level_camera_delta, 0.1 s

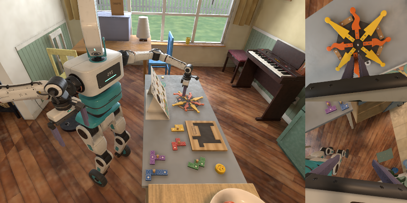R -340 597 497, 0 100 0, -49 0 -87, 128. L 313 854 1182, 0 100 0, -32 0 -95, 16. Base. Camera 917, 2 62 78, 100 -3 0

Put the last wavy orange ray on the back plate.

R500500500 L498520487499505500484
